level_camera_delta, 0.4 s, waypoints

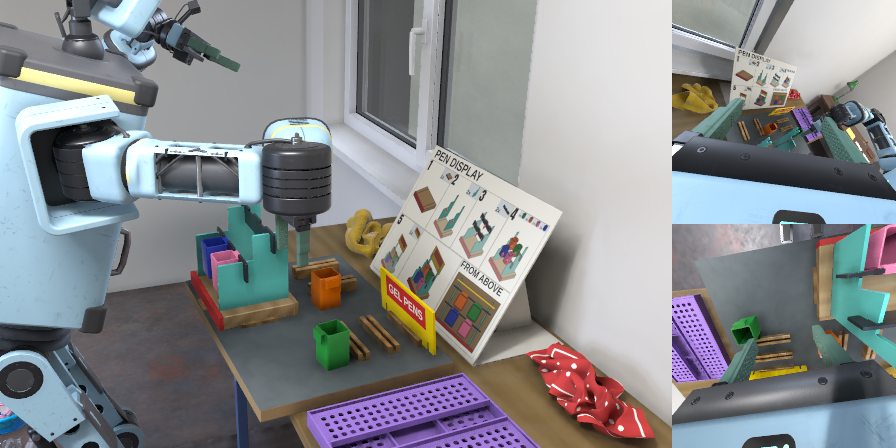R -77 585 1294, 0 100 1, -48 0 88, 76. L -246 298 1695, 87 31 -37, -23 -40 -89, 110. Base. Camera 804, 0 38 93, 100 -1 0

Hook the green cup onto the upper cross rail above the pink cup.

R578584421499500500500 L500500500500500500500
